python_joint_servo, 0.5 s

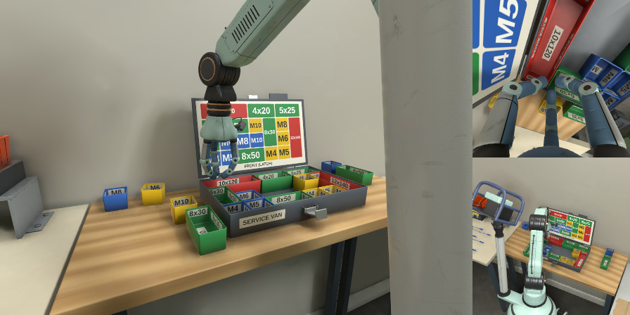R joints -21 9 105 -6 52 -152, 417 155 90, 6 1 -100, -100 8 -6, 16, tips 0 -16 147, 14 8 147, -14 8 146. Torso joints 162. Base. Camera -134 351 268, 89 -40 -23, -41 -91 0
arm.servo_j([-0.367, 0.158, 1.841, -0.104, 0.905, -2.645])
arm.gripper.move(0.016)
arm.move_thumb(0.000, -0.016, 0.147)
arm.move_index(0.014, 0.008, 0.147)
arm.move_middle(-0.014, 0.008, 0.146)
torso.move(0.162)
base.move(0.000, 0.000, 0.000)

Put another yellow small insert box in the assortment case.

arm.servo_j([-0.573, 0.409, 1.459, -0.125, 1.102, -2.323])
arm.move_index(0.013, 0.008, 0.146)
